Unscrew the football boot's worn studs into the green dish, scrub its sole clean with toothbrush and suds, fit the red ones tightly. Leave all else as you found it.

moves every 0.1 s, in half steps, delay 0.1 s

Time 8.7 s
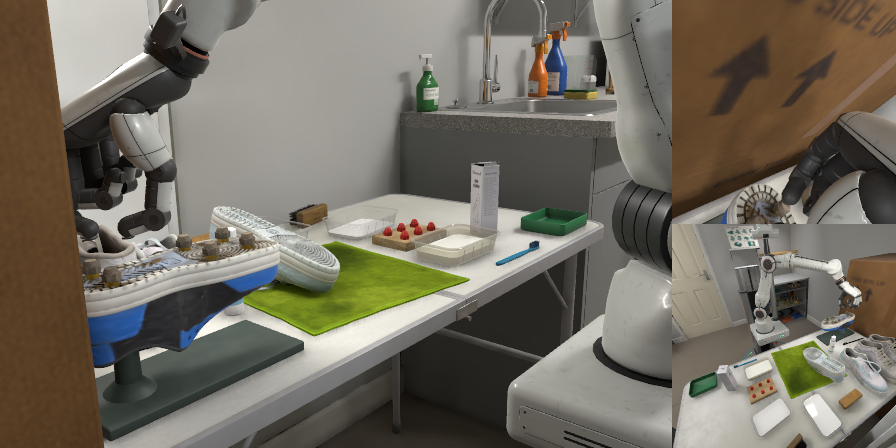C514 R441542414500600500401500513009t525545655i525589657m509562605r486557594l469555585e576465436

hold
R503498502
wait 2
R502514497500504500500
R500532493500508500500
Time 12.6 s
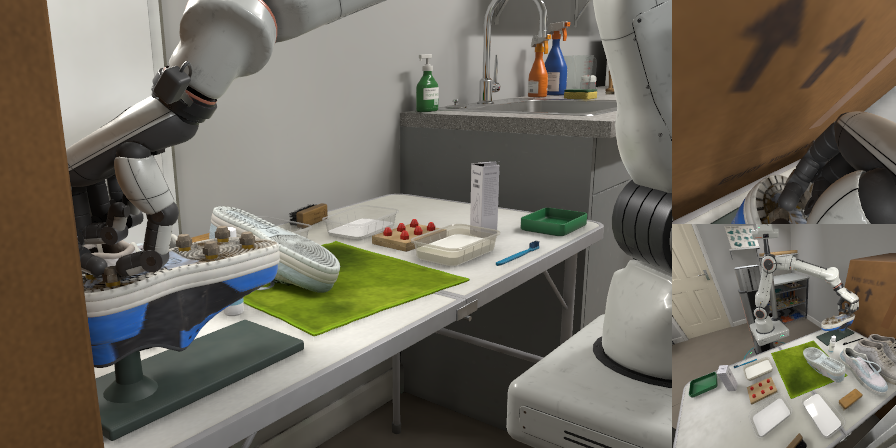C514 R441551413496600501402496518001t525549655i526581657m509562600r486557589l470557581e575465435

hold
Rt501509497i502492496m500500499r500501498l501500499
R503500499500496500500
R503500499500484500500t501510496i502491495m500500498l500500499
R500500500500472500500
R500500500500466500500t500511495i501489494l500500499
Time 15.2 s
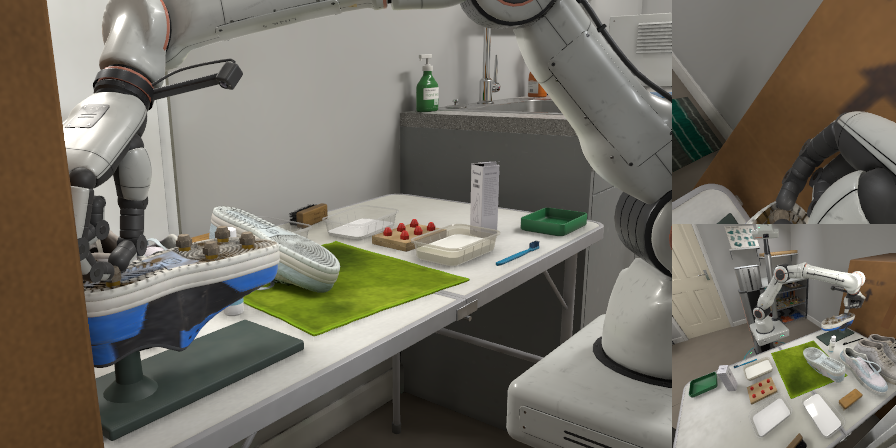C514 R441551412499600497466497406001t523550655i529580658m509563593r486560583l469558575e550478443

R503500502490500505500t504516491i498486491m500500497l500501498
R504500500491498504500t504514493i498487492m500500498r499501498
R502500501493484503500t504513494i499488493
R500500500497468501500t503513494i502489494
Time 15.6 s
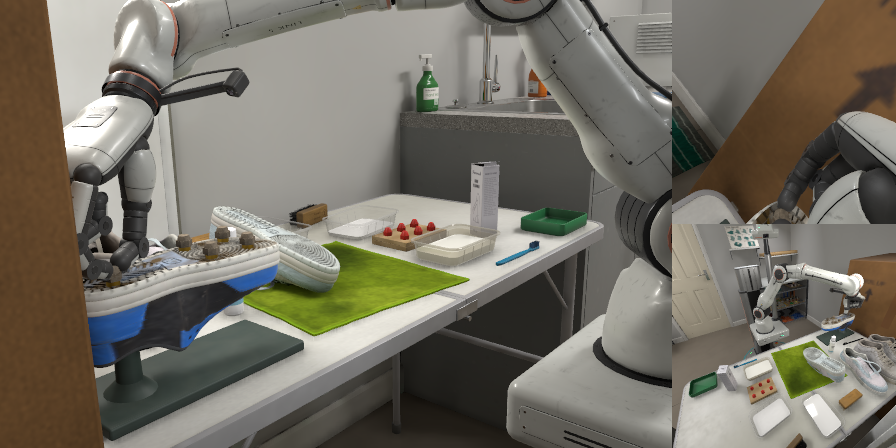C514 R441551412496599490467489406002t524549655i526581658m509564590r486561580l469560573e551477445

R501500498498460499500i501490494
R501500498499462497500t503512495
R501500498501478498500i502491495
Rt502511495
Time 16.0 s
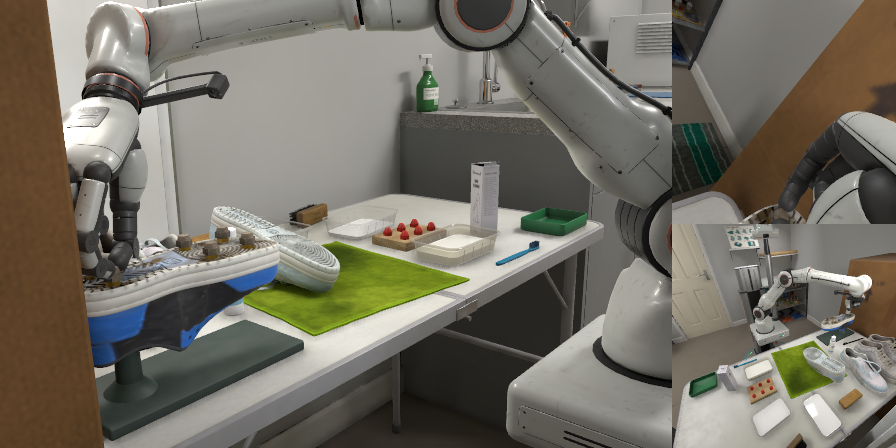C514 R441551412499599488494488401002t525549655i526581657m509564590r485561580l468560573e540487446

hold
hold
R503498499t501506498i501495498
R503496499500504500500t501500500i499500500
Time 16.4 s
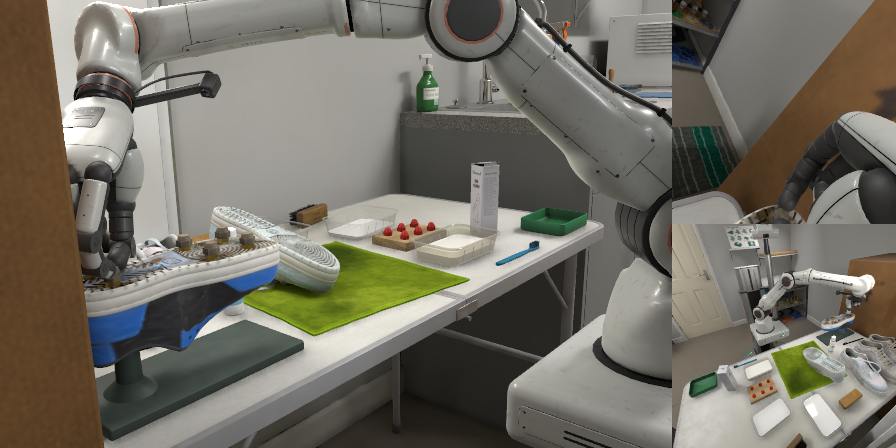C514 R441551412499599488496488401002t525549655i526581658m509564590r485561580l468560573e540487446

R503494499500524500500t500499500i500501500
R503490502500548500500t500498500i500502500
R505488503500564500500t500498500i500503500
R505490503501574503500t500495500i499507500m500499504r500499502l500499502
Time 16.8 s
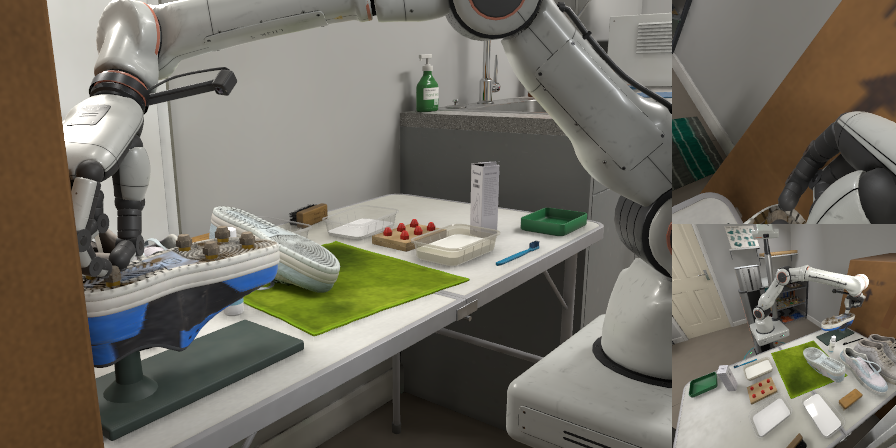C514 R440551412498599489472489405004t525547655i526582658m509564590r485561580l468560573e546481445

R505494503501576503500t500497499i499506499m500499508r500500505l501497507
R505496503502574504500t499499500m500500508r500499506l501498505
R505498503502568504500m500500509r500499504l502497505
R504496500502560504500t500501500m500499507r501496506l501498504
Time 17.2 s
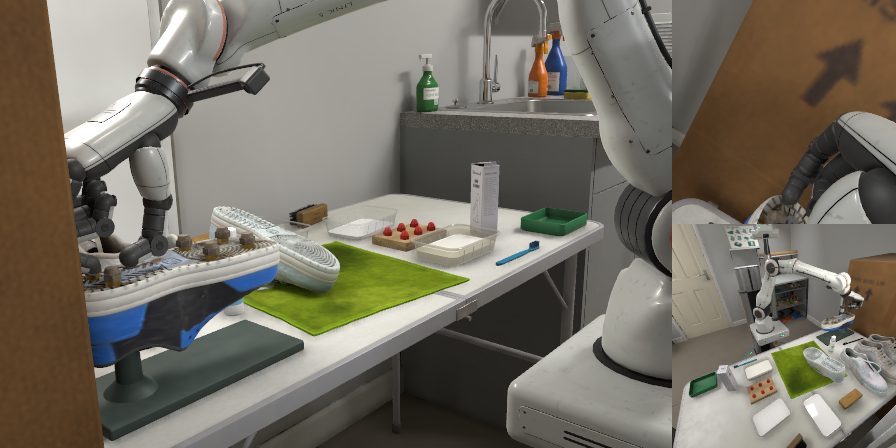C514 R441550412492599492423489438010t524544655i525589657m509563599r485560586l469556579e569467442

R504496500502552504500t500501500i500499500r500497506l501499505
R504496500502546504500m499500503r500498505l501500503
R504496500503540502500r500500503l501500502
R502496501502534501500
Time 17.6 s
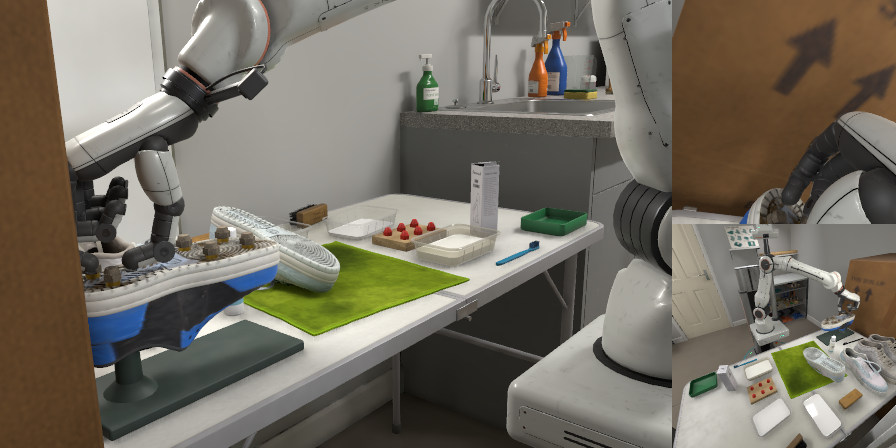C514 R441550413489599496406489468008t524545655i525588657m509562605r486557593l470555584e577464439

R502498501502532501500m500500501l500500501
R504498500502532501500
R503498499503530502500r500500501
R503500499502532501500
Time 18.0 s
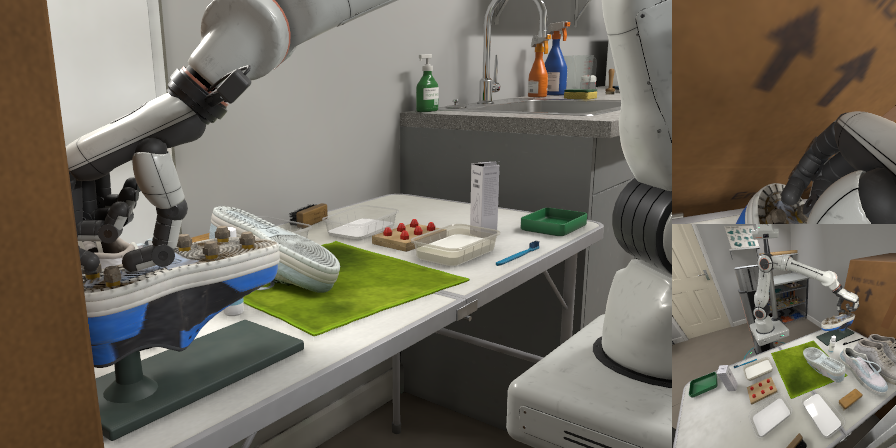C514 R441550413488599498401488489008t524545655i525588657m509561605r486557593l470555585e579464438

R503504499502536501500
R502504501502538501500
R503504499503540499500
R502502501503542499500
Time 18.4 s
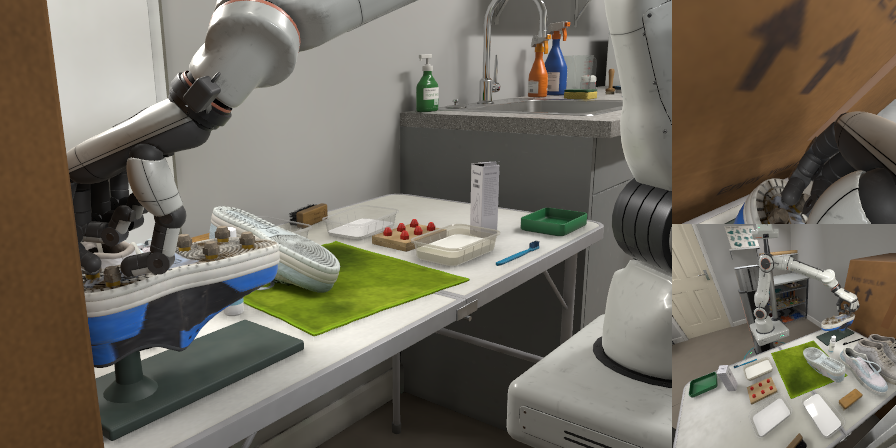C514 R442551413488599501403488519008t524545655i525588657m509561605r486557594l470555585e579464435

R502500501502530501500
hold
hold
hold
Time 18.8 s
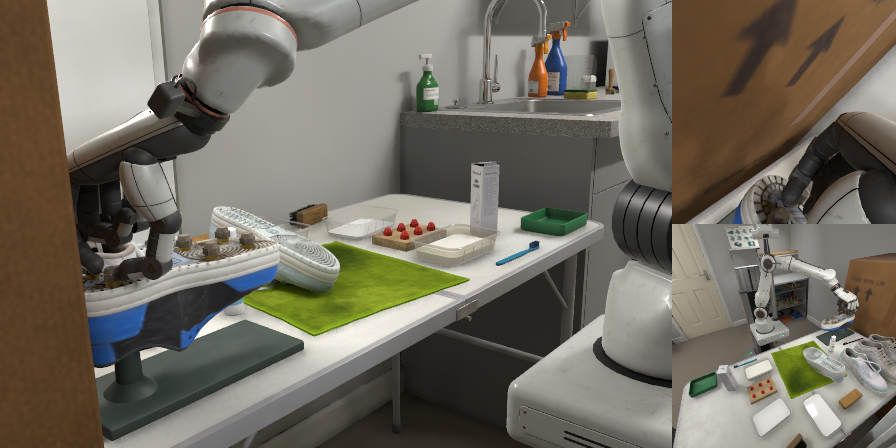C514 R442552413488599503406488532008t524545655i525588657m509561605r486557594l470555585e578465434

R502498501t500505500i501495500
hold
Ri500495500
Rt500498500i500495500
Rt500498499i500495500
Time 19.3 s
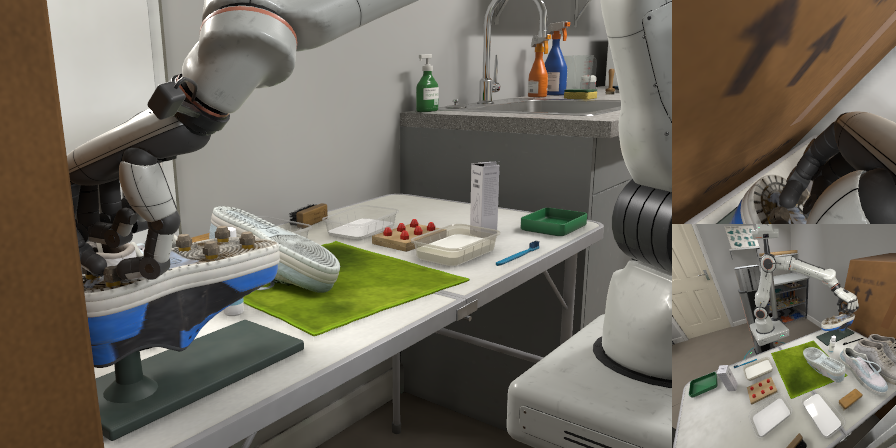C514 R442552413488599504406488532003t524548655i526583657m509561605r486557594l470555585e578465433

Rt500501499i500498499
Rt501505498i501497497m500500497r500501497l501501498
Rm500500496r500500496l501501497
R502500501500492500500i500496498m500500496r500500496l501501496
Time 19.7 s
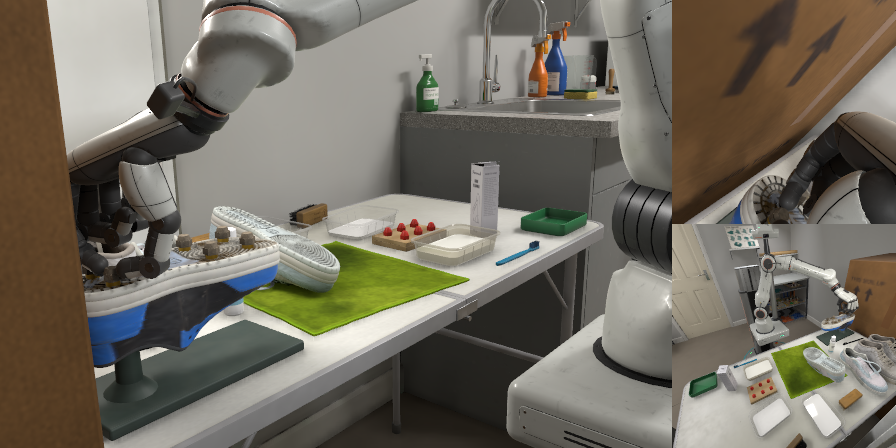C514 R441551413488599504406488532002t525548654i526582656m509562604r486557592l470556583e577465433

R500500500500472500500t500504499i500496499m500500496r500501496l500501497
R500500500500460500500
R500500500500458500500l500500499
R502500501500460500500
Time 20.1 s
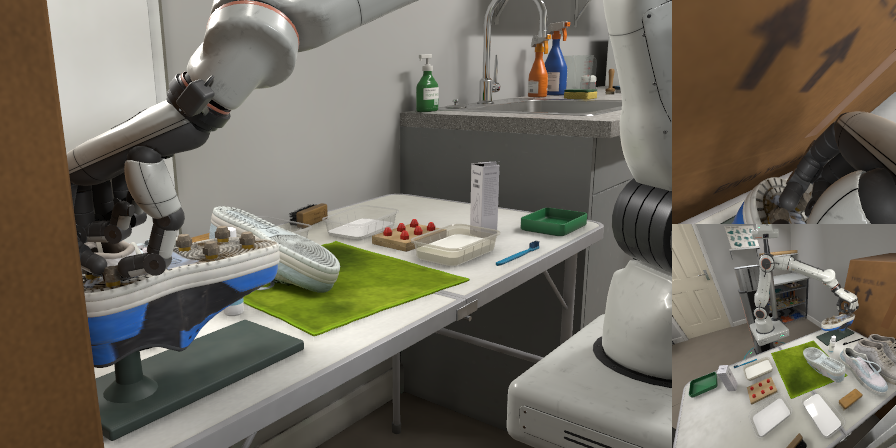C514 R441551413488599502401488511002t524548655i526582656m509562599r486558588l470557580e579464435

R502500501497464501500
R502500501497468501500
R502500501498470499500
R500500500498470499500
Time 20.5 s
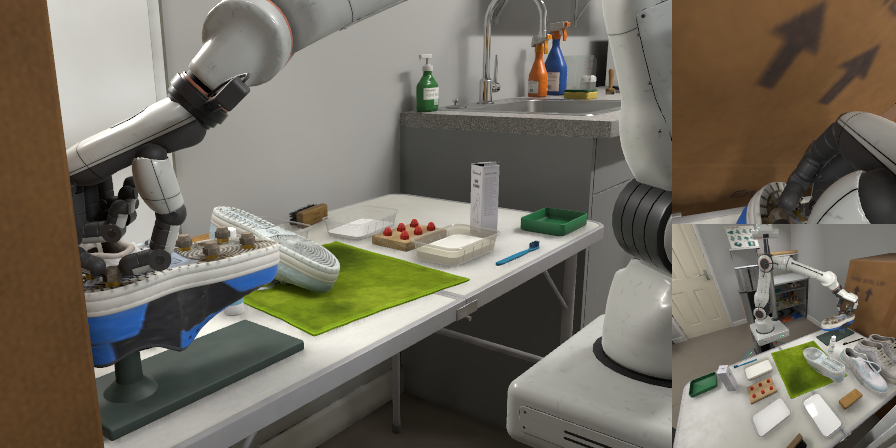C514 R441551413489599499402488482002t524548655i526582657m509562599r486558588l470557579e579464438

R500500500497470501500
R500500500499466502500
R500500500499462502500
R500500500498458499500
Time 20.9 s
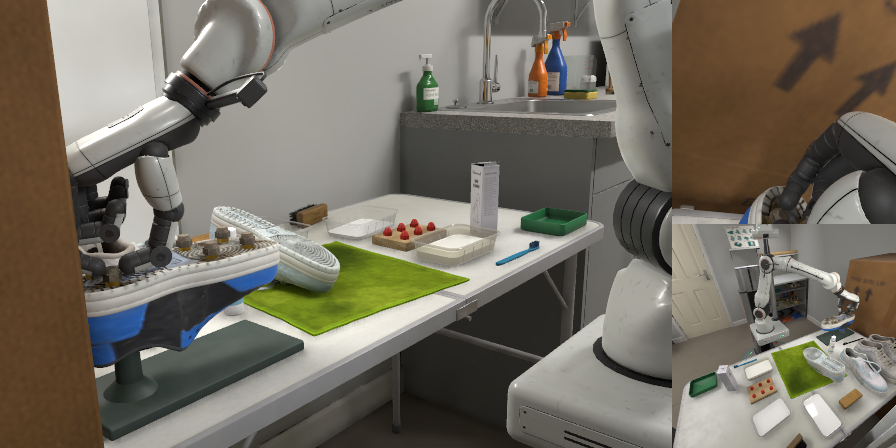C514 R441551413489599496410488458002t524548655i526581657m509562599r486558588l470557579e575465440

R501500498498452499500
R501500498497444501500
R499498497496434500500
R499498497497428498500
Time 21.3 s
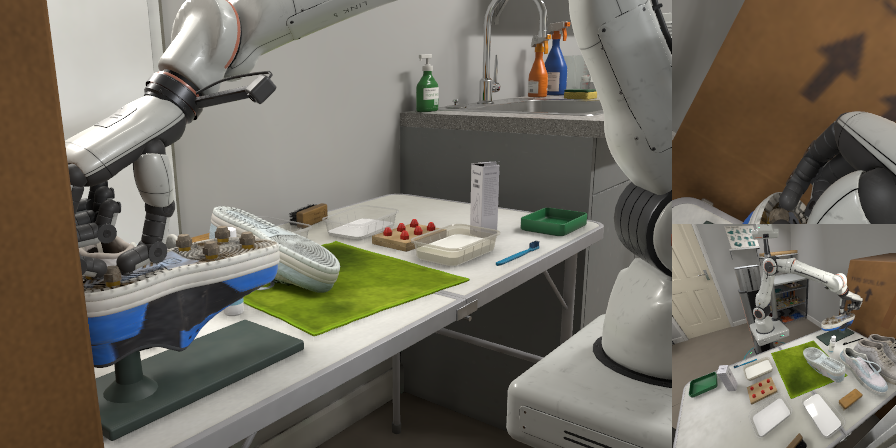C514 R441551412491599492435488425002t524548655i526581657m509561599r486558588l470557579e564469443

R499498497498424499500t502505498m500501499r499500499l501500499
R499498497498424499500
R501500498498428496500t501507497i501496498m500501497r500501498l500501498
R501500498498434496500i501495498r500501497l500501498
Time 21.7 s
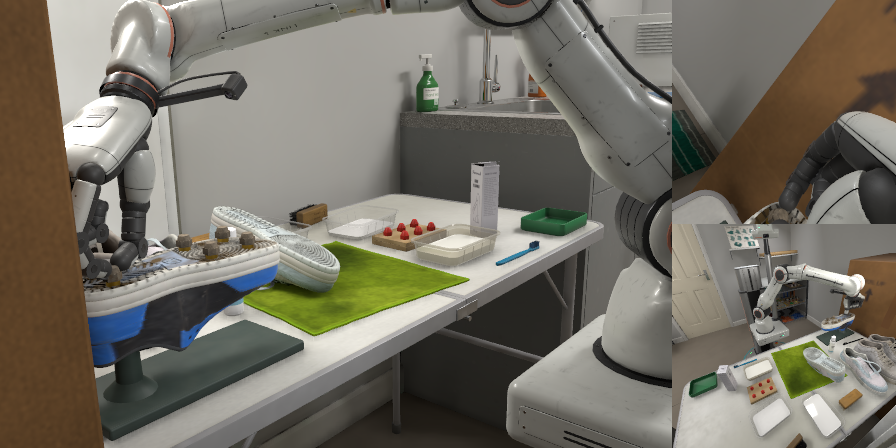C514 R440551412497599489485488402003t525548655i526581657m509563597r486558586l470557578e545483445

R502498497499442497500t500508496i501494497m500500497r500501497l500501498
R502498497499456497500t500509496i501493497m500500497l501500498
R502500497499478497500r500501498l501500498
R503500499t500510496i501492496m500501497r500501497l500501498
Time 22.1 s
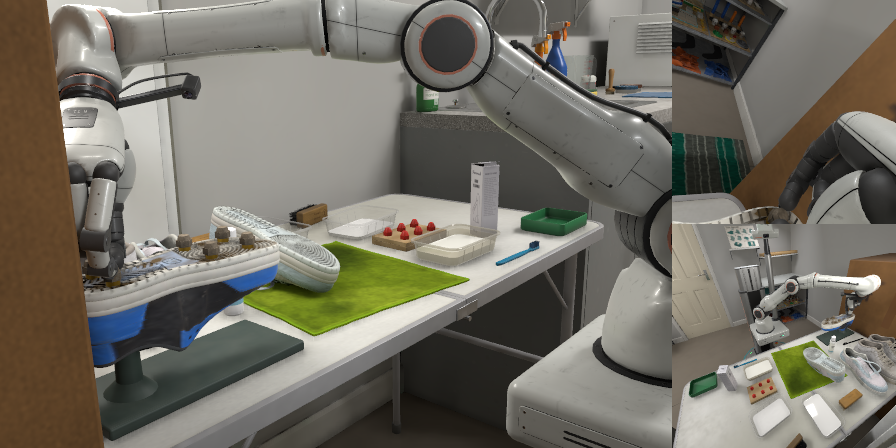C514 R441551411501599488517488402002t525548655i526581657m509563593r486559583l469558575e532497445

hold
R503500499501500498500t501511496i502491496m500501498r499501498l500501498
hold
hold
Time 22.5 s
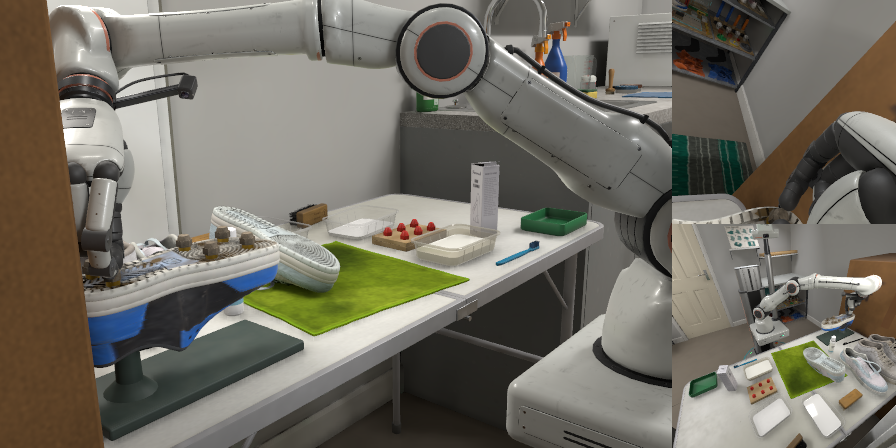C514 R441551411502599488517488402003t524548655i526581657m509564591r485560581l469559573e532497445

R503498499t501506497i501495497m500500499
R503496499501502498500t500501499i500499499m500499500
R503494499501520498500t500499500i499501500m500500501l500500501
R502490501500542500500t500498500i499502500m500500501
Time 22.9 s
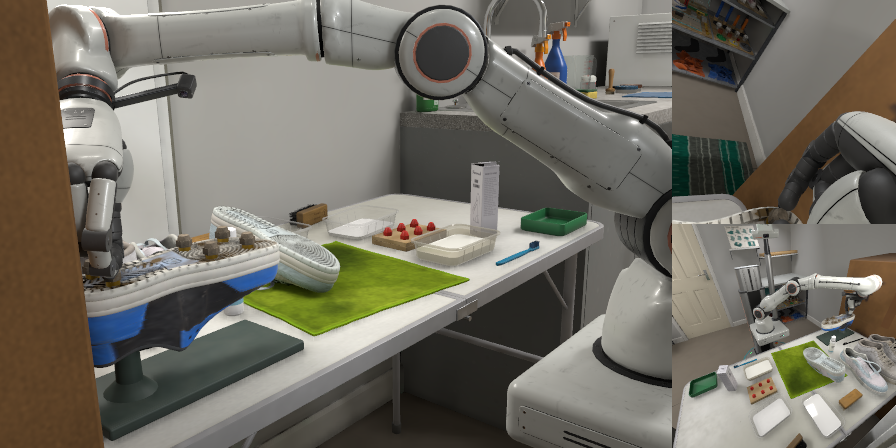C514 R440551411502599488511488401003t524548655i526581657m509564591r485560580l469559573e534495445

R503488502501558503500t500497500i499503500
R505490503501566503500t500496500i499506500m500500503r500499502l501499502
R505492503501574503500t500498500m500499507l501498505
R505496503501578503500m500498510r501498508l502497507
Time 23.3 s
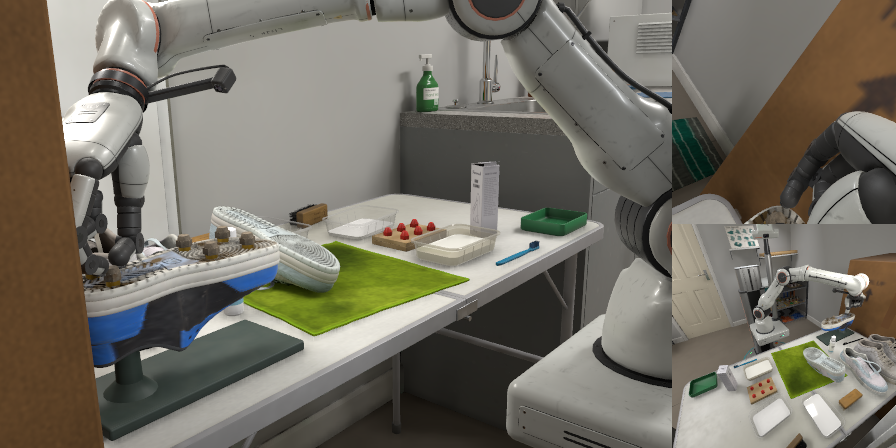C514 R440550412497599489464489407010t524544655i525587657m509563594r485559583l469558576e551478445

R505496503502576504500t500501500m500499509r500500506l501498506
R505496503502574504500m500499505r500499504l501499505
R505496503502566504500i500500499m500500503r500500503
R506496501502558504500m500500503r500500503l501500502
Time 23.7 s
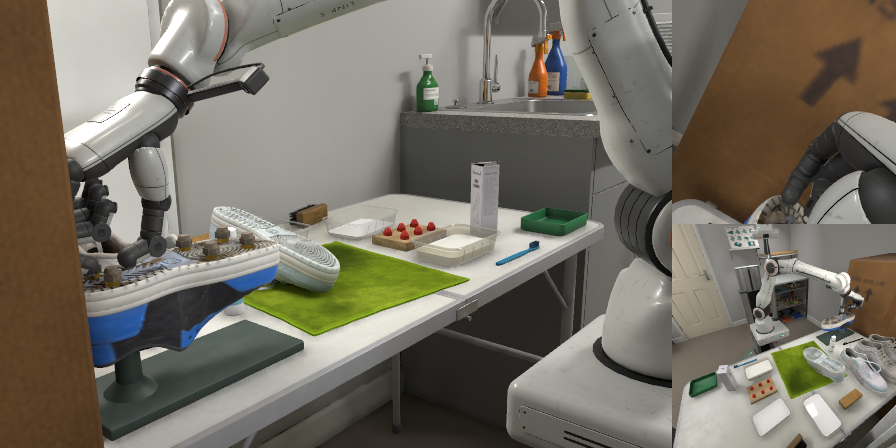C514 R440550412493599492425489435009t524545655i525588657m509561603r486558589l469556583e566469442

R504496500502550504500r500500503
R504496500502544504500
R504496500503540502500r500499502l500500501
R504496500502536501500r500499502
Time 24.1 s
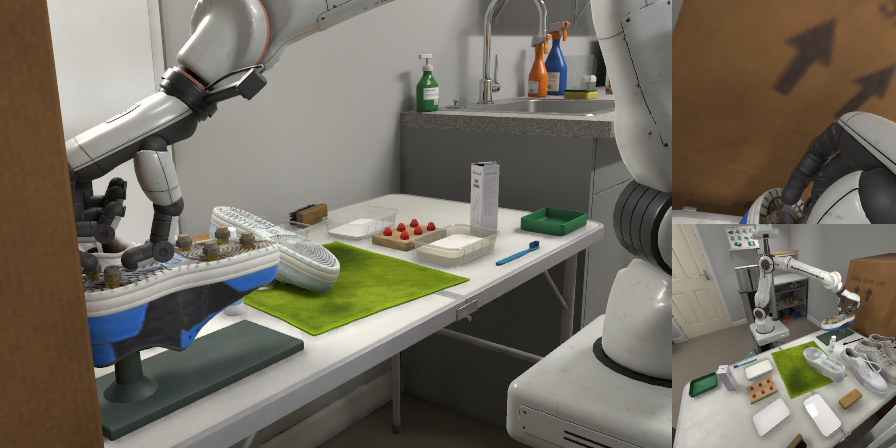C514 R441550413490599495407489466009t524545655i525589656m509561605r486558592l470556584e576465440

R503496499502532501500
R503498499502530501500
R503498499503530502500
R503500499503532502500
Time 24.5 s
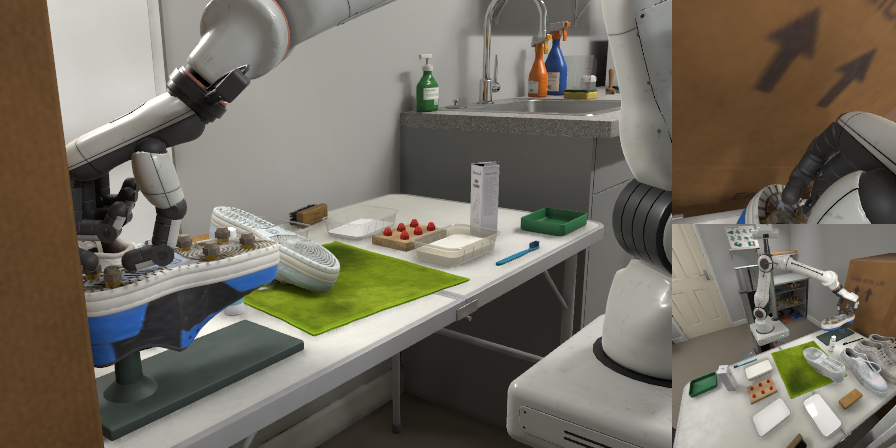C514 R441550413489599498401489489009t524545655i525589656m509561605r486557594l469556585e579464438

R503502499502534501500
R503504502502538501500
R503504502503542499500
R502502501503544499500
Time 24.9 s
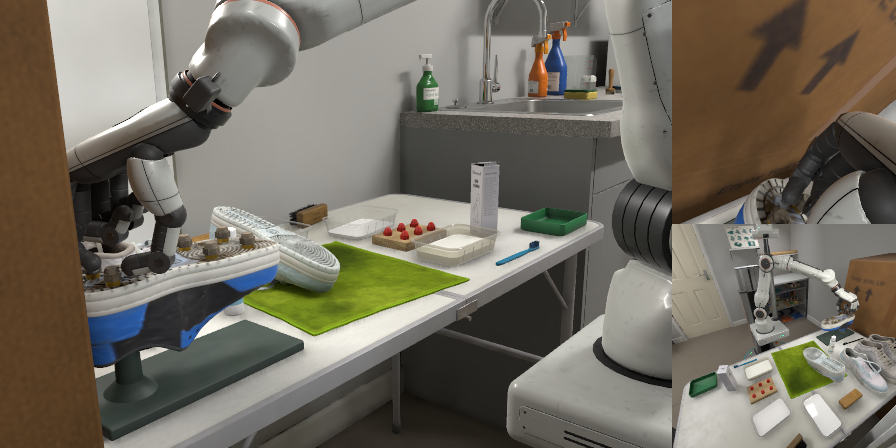C514 R442551413489599502403488519009t524545655i525589656m509561605r486557594l469556585e579464435

R500500500502530501500
hold
hold
Rt500502500i500498500
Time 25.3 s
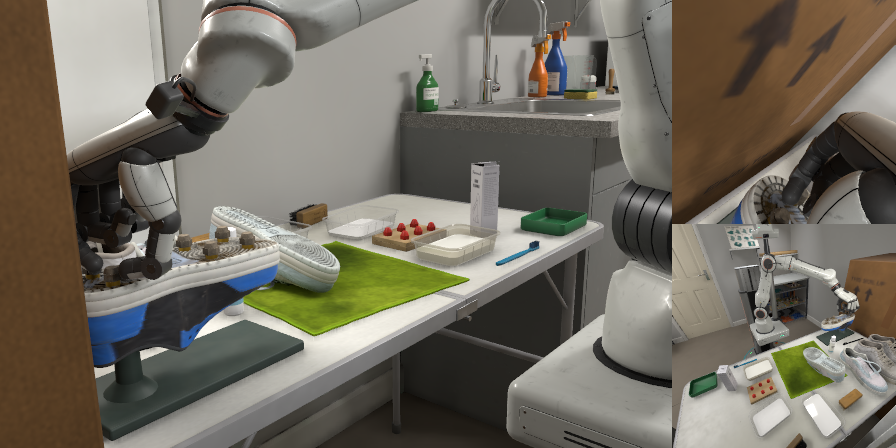C514 R441552413488599504406488532009t524545655i525589656m509561605r486557594l469556585e577465433

Rt501505500i501495500
hold
Rt500499500i500495500
Ri500495500
Ri500495500
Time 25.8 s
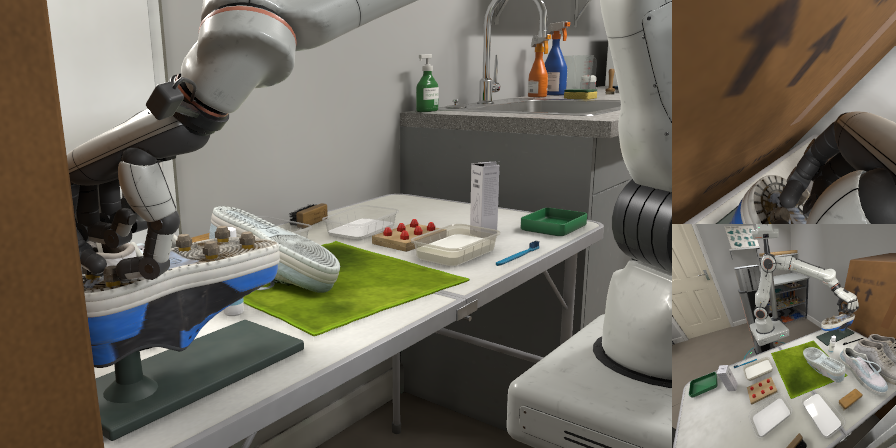C514 R441551413489599504406488532004t524547655i525583657m509561605r486557594l469556585e577465433

Rt500501499i500499499
Rt501504499i501497498m500500497r500500497l501500498
Rm500500496r500500496l501500496
R502500501500482500500t500504499m500500495r500500496
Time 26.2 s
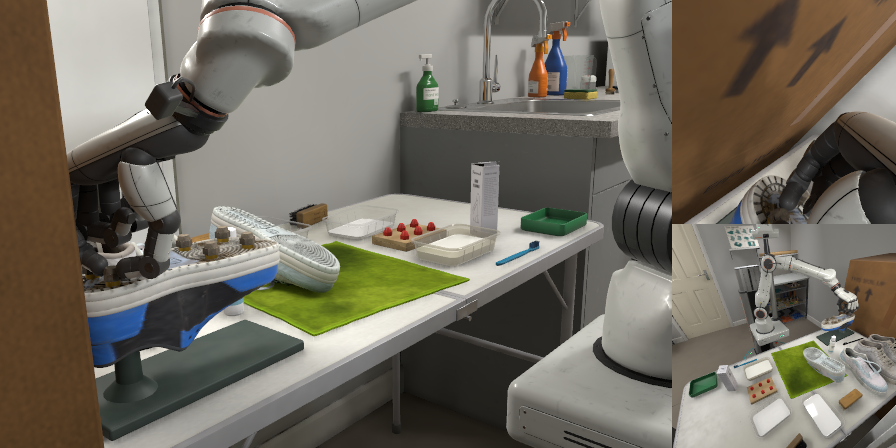C514 R441551413489599504406488532003t525548654i526582656m509562603r486557591l470556583e577465433

R500500500500464500500i500496499m500500496r500501497l500501497
R502500501500458500500r500501497l500501498
R502500501500458500500m500500498
R502500501497462501500
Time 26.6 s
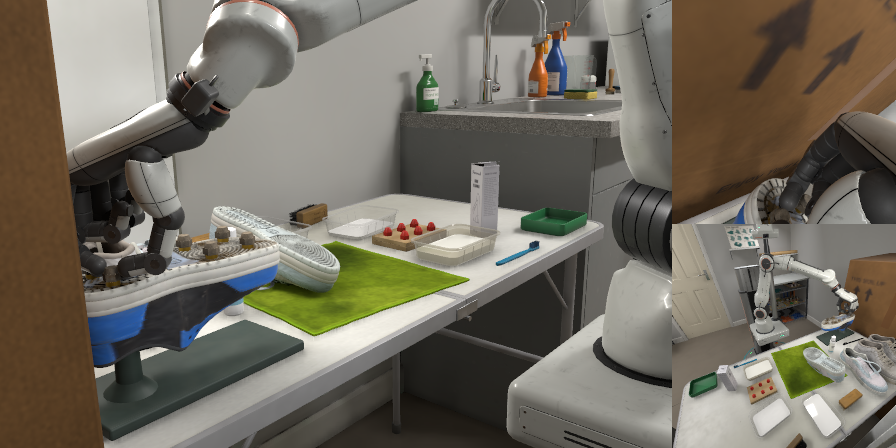C514 R441551413488599502401488508002t524548655i526582657m509562599r486558588l470557580e579464436

R502500501497466501500
R502500501497468501500
R502500501498470499500
R502500501500470500500
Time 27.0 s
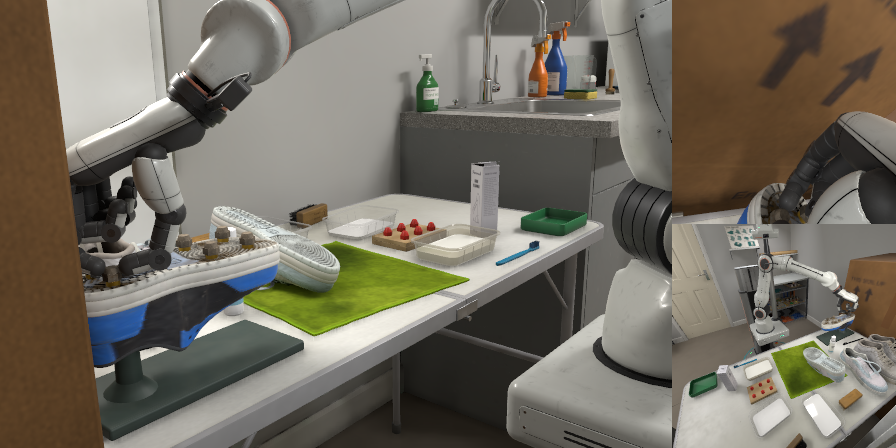C514 R441551412488599498402488482002t524548655i526581657m509562598r486558587l470557579e579464438

R500500500499468502500
R500500500497464501500
R500500500498460499500
R500500500498454499500
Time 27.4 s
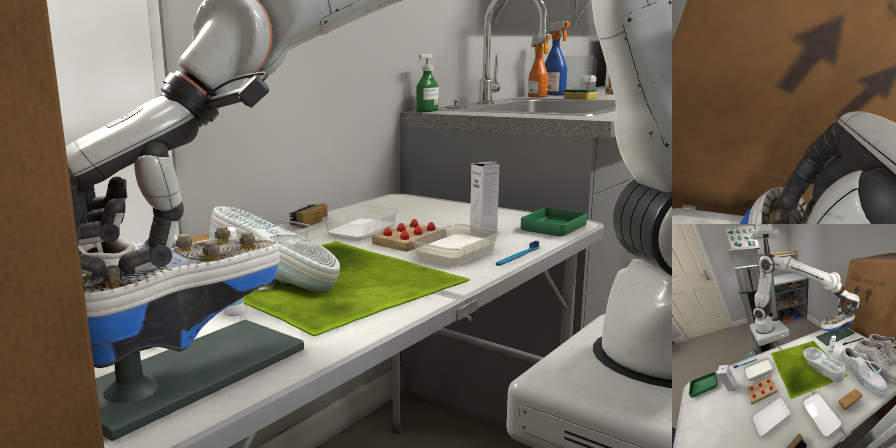C514 R441551412489599496410488458002t524548655i526581657m509562598r486558587l470557579e576465439

R500500500497448501500
R500500500497440501500
R498498499498432499500
R498498499497428498500
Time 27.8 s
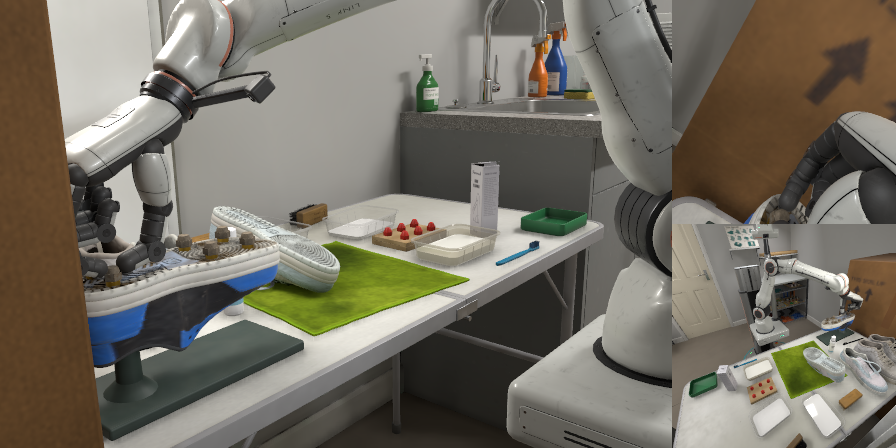C514 R441551412491599492435488425002t524548655i526581657m509562598r486558587l470557579e567468442

R499498497497424498500t501505498l501500499
R501498498498426499500t501506497m500501499r500501498
R501500498499432497500t501508497i501495498m500501498l500500498
R501500498499438497500m500501497r499501497l500501498
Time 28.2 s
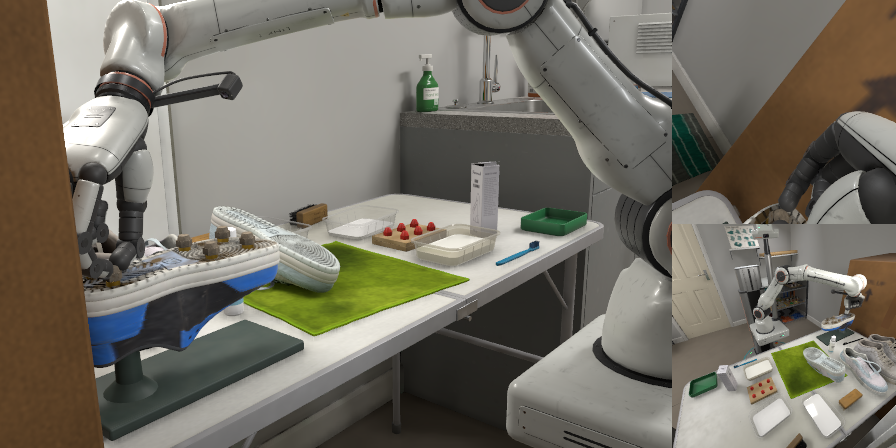C514 R440551411497599489490488401002t525548655i526580657m510562597r486558586l470557578e543484445

R501500498499446497500t501509497i501494497m500500497l500501498
R501500498500464496500i501493496m500500497r499501497l500501498
R501500498500486496500t501509496l500501498
Rt501509496i502492496m500501498r500502498l501501498
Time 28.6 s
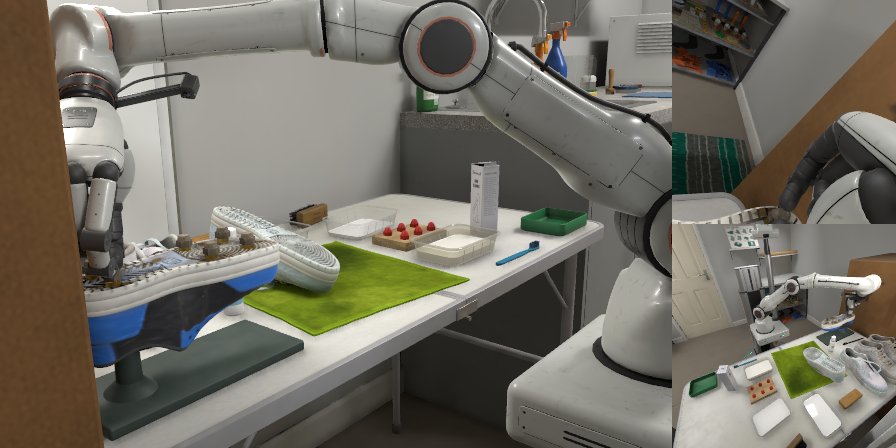C514 R440551411501599488517488402002t525549655i526580657m510563593r485559583l469558576e533496445

hold
Rm500501498r500501498l500500498
R503498499t501504498i500496498m500500499r500500499l500500499
Rt500499500i499500500m500499501r500499501l500500501
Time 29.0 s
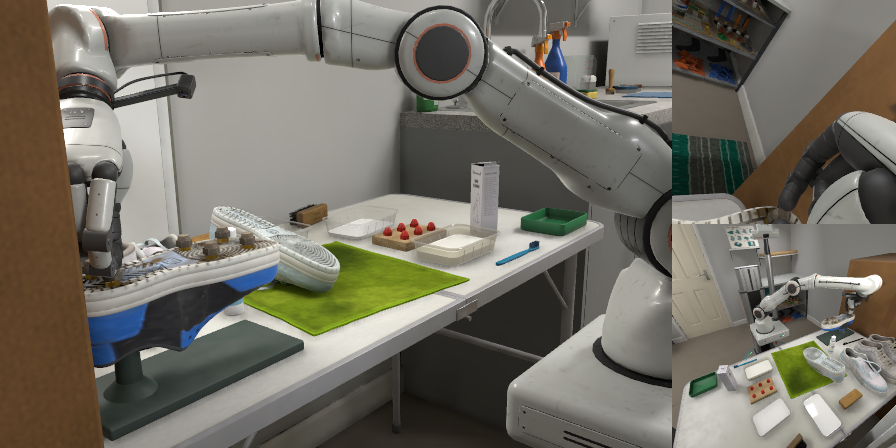C514 R440551411502599488517488402002t524549655i526580657m510564591r486560581l469559573e531498445

R504494500500514500500i499501500
R503490502500536500500t500498500i500503500
R503488502500554500500t500497500
R503490502501562503500t500496500i499507500m500500503r500499503l501498503
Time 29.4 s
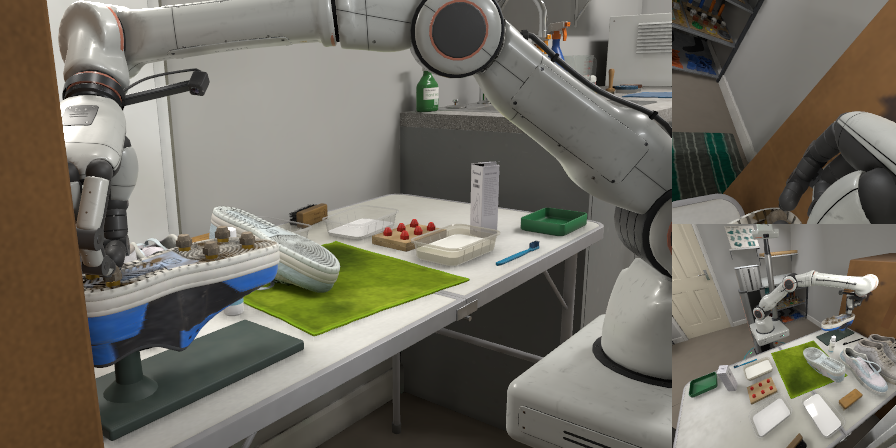C514 R440551411501599488500488401004t524547655i526582657m510563592r486559582l469559575e536492445

R503492502501570503500t500499500m499499508r500497505l501498504
R505494503501574503500m499500509r500496505l500499503
R505496503501576503500m500500503r500498505l500500502
R505496503502574504500m500500503l500500502
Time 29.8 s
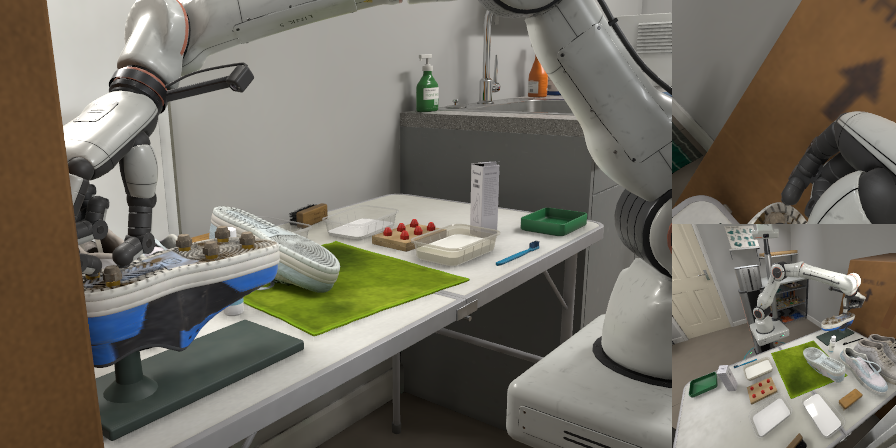C514 R440550412496599490450489414009t524545655i525589657m509562601r486556588l469557579e555475444

R505496503502570504500m500500503r500500503l501500502
R506496501502562504500r500500502l501500502
R504496500502552504500m500500503r500501502l500500502
R504498500502546504500r500501502l500500502
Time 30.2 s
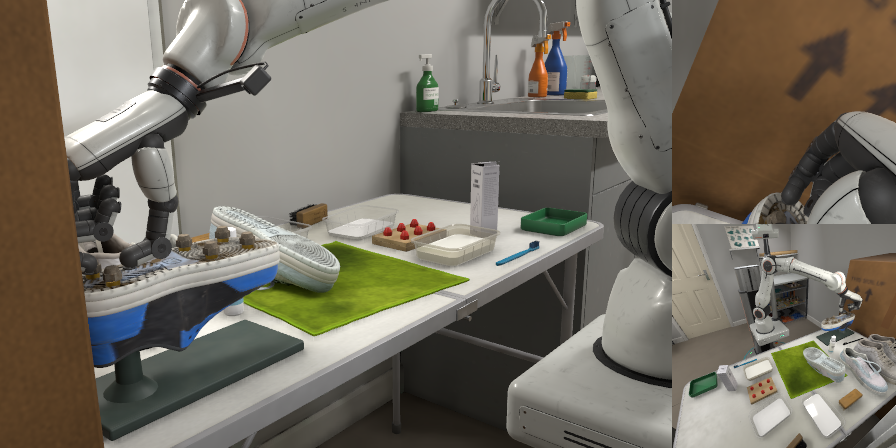C514 R441550412491599494413489452009t524545655i525589657m509562604r486556592l469557582e573466440

R504498500502540504500r500501502
R504496500503536502500l501499501
R503496499502532501500l501499501
R502498501502532501500
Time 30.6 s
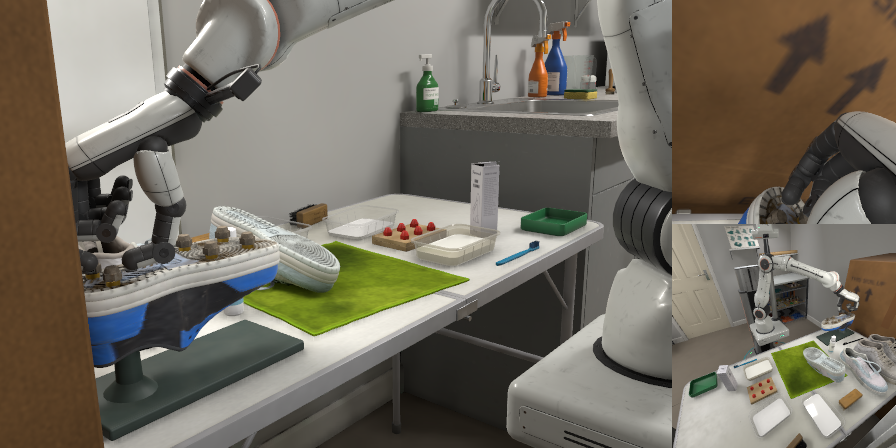C514 R441550412489599497403488478009t524545655i525589657m509561605r486557594l470556583e579464438

R502500501502530501500l500499501
R503500499502530501500
R503502499502534501500
R503504499502536501500
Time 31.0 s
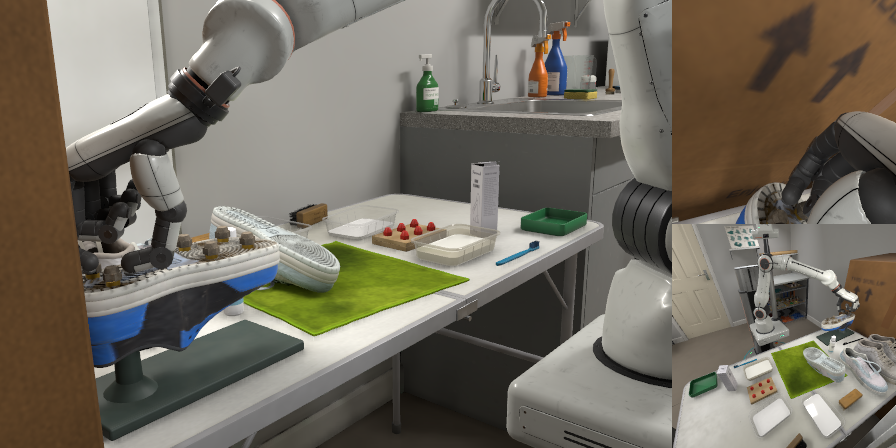C514 R441550413488599499401488499009t524545655i525589657m509561605r486557594l470555584e580464437

R503504499504538500500
R502502501504542500500
R502500501502532501500
R502498501502514501500
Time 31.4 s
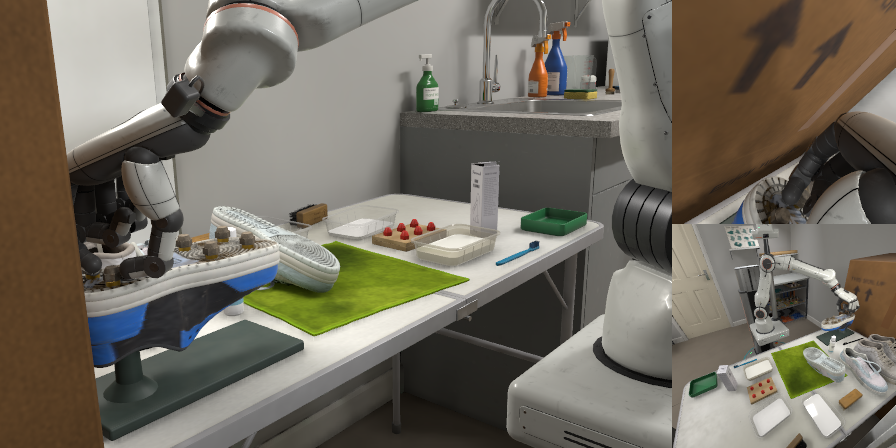C514 R441551412488599503404488527009t524545655i525589657m509561605r486557594l469555584e578464434

hold
hold
Ri500499500
Rt500505500i501494500
hold
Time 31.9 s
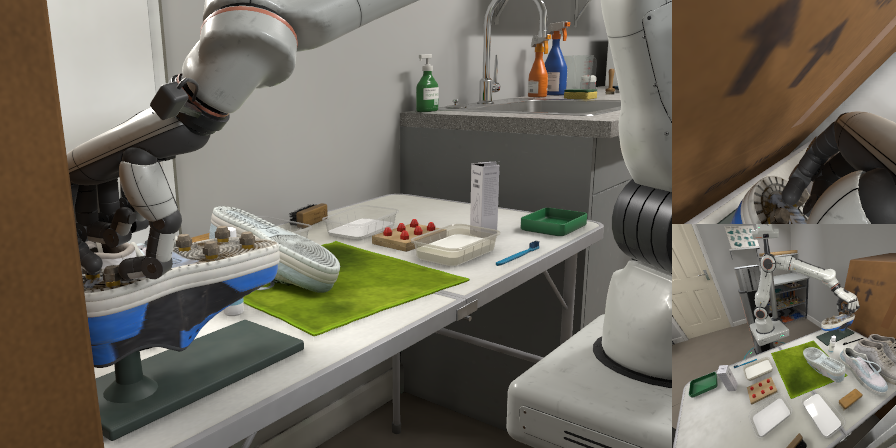C514 R441551413488599504405487530009t524545655i525589657m509561605r486557594l469555584e578464434

Ri500494500
Rt500498500i500494500
Ri501494499
Rt501501499i501498498
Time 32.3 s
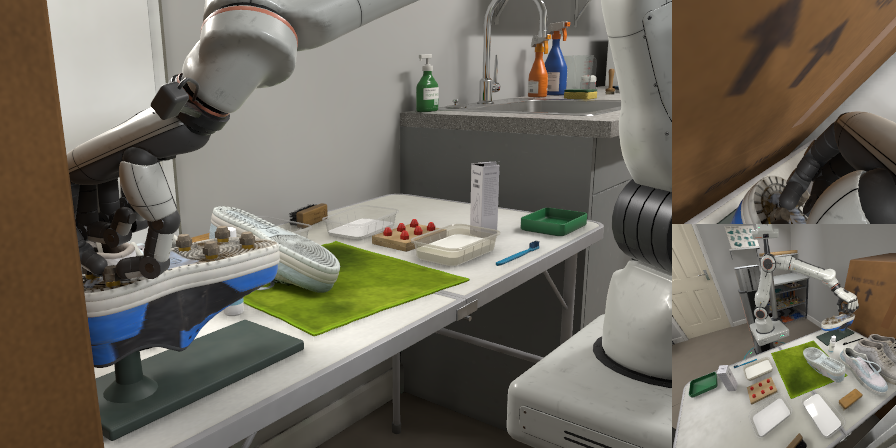C514 R441551413488599504405487530002t524548655i525582658m509561605r486557594l469555584e578464434

Rt501504498i501497497m500500498r500501497l501501498
Rm500500496r500500496l501501497
R503498499500488500500t500504499i500496499m500500496r500500496l501501496
R503500499500470500500m500500496r500501496
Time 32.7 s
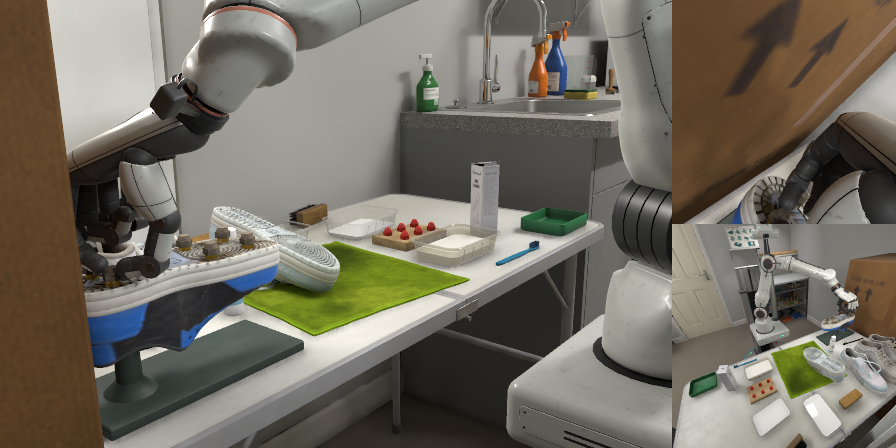C514 R441551413488599504405488530002t524548654i526581656m509562603r486557591l470556582e578465434

R502500501498460499500l500500498
R502500501498460499500m500500498
R502500501498464499500
R502500501499466502500
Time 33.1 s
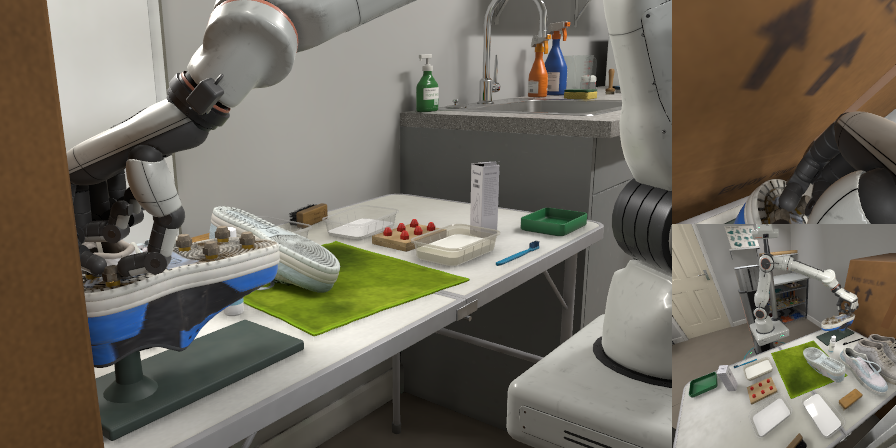C514 R441551413488599501401488505002t524548655i526581657m509562599r486558588l470556579e579464436

R502500501499470502500
R502500501498470499500
R502500501498470499500
R502500501497468501500
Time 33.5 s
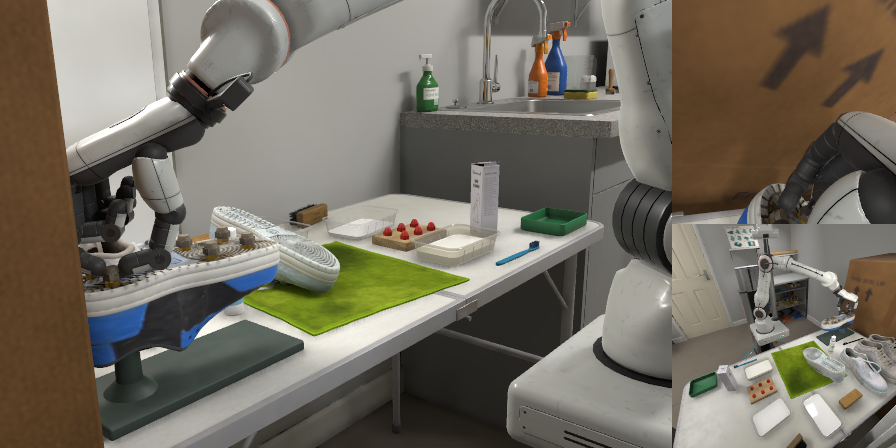C514 R441551412488599499403488481002t524548655i526581657m509562598r486558588l470556579e579464438

R502500501497466501500
R500500500498462499500
R500500500498456499500
R500500500497450501500
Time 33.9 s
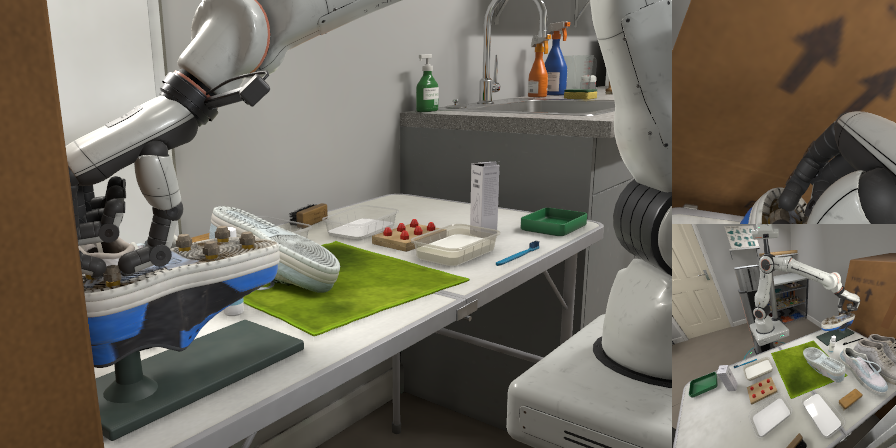C514 R441551412489599496411489456002t524548655i526581657m509562598r486558588l470556579e575465440

R500500500497442501500
R500500500498432499500t501505498m500501499r500500499l500500499
R498500499498426499500
R499498497498424499500t501507497i501495498m500500498r499501498l500501498
